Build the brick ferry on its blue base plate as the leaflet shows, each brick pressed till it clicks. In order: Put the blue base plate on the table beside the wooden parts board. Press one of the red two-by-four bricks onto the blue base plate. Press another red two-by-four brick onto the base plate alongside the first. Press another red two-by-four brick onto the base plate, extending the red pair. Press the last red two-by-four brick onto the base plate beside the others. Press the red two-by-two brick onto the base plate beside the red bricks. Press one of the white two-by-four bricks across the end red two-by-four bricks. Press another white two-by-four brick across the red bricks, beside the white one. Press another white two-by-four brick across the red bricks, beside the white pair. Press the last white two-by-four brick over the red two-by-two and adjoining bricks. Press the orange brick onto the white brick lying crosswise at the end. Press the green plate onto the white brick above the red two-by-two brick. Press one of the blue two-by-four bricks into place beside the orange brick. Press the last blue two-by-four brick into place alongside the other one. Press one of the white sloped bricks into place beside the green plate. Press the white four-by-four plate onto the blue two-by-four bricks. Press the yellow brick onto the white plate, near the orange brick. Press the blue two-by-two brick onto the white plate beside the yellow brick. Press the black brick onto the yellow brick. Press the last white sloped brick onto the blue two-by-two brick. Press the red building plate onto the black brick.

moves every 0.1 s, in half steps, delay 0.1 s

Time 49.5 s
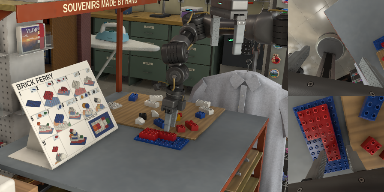C518 R531653624491600505549500587043e558561675 L554557517500600500470500595110e619473489

R540494542499538496500
R536498537499536496500
R536500535496538495500
R536500535496538495500
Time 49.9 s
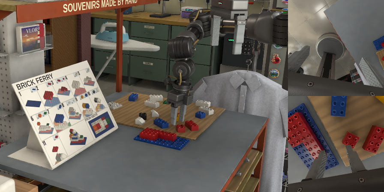C518 R539651633495600504570500572043e565561682 L554557518500600500470500595110e619473489

R536500535497538497500
R534498536495536497500
R537500539495536497500
R539502540495536497500
